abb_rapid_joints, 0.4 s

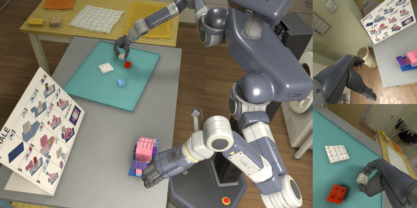R joints 81 92 -115 91 56 -41 63, 482 -490 29, 0 0 -100, 86 -52 0, 27, tips 15 25 124, 23 68 125, 6 67 125, -10 40 65, -21 39 58. L joints 89 82 -48 108 85 -97 13, 391 404 281, 0 0 -100, -100 0 0, 96, tips 15 12 123, 21 -106 124, 4 -106 125, -13 -107 122, -28 -104 102. Torso joints 543. Base. Camera 508 794 1034, -13 -66 -74, -99 13 5
T_ROB_R: MoveAbsJ [80.7,92.3,-114.8,91.1,55.7,-41.4,63.3], vmax, fine, tool0;
T_ROB_R: g_MoveTo 27.2;
T_ROB_R: Set_thumb [15.2,25.1,123.7];
T_ROB_R: Set_index [23.3,67.5,124.7];
T_ROB_R: Set_middle [6.0,67.1,124.8];
T_ROB_R: Set_ring [-9.7,40.3,64.7];
T_ROB_R: Set_little [-21.1,39.4,58.4];
T_ROB_L: MoveAbsJ [88.9,81.6,-47.6,107.8,84.5,-97.1,13.0], vmax, fine, tool0;
T_ROB_L: g_MoveTo 96.0;
T_ROB_L: Set_thumb [15.1,12.0,123.1];
T_ROB_L: Set_index [21.1,-105.7,124.2];
T_ROB_L: Set_middle [4.0,-106.2,125.3];
T_ROB_L: Set_ring [-12.5,-106.9,121.5];
T_ROB_L: Set_little [-28.1,-104.4,102.2];
Set_torso [542.9];
Set_base [0.0,0.0,0.0];

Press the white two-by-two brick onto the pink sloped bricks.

T_ROB_R: MoveAbsJ [81.4,95.3,-112.5,93.3,59.3,-43.3,61.7], vmax, fine, tool0;
T_ROB_R: g_MoveTo 11.4;
T_ROB_R: Set_thumb [17.1,48.6,117.0];
T_ROB_R: Set_index [22.4,56.1,122.3];
T_ROB_R: Set_middle [5.5,55.7,120.9];
T_ROB_R: Set_ring [-9.6,40.3,60.8];
T_ROB_R: Set_little [-20.8,39.4,54.8];
